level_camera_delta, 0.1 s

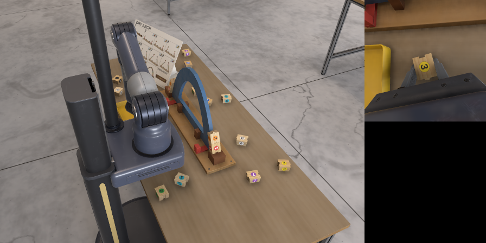R -125 1150 1236, 39 87 31, 63 0 -77, 43. Base. Camera 1170, 0 67 74, 100 -1 0

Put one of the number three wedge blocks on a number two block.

R501474503500500500490 B500500500
